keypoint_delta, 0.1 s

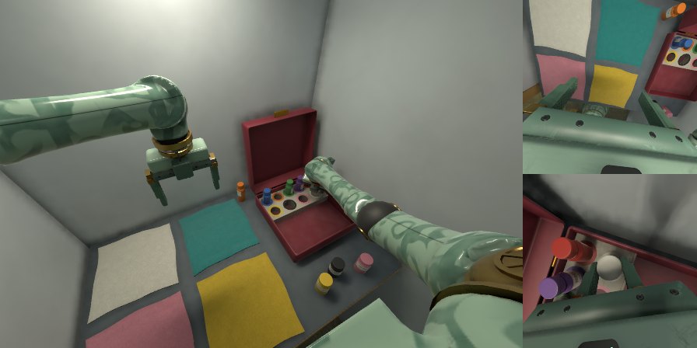R 245 631 616, 23 88 41, 87 1 -50, 39. L -165 342 325, 0 100 0, 90 0 43, 110. Camera 697, 0 66 75, 100 0 0

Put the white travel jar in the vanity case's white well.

R500500501488501505511501492 L500500500
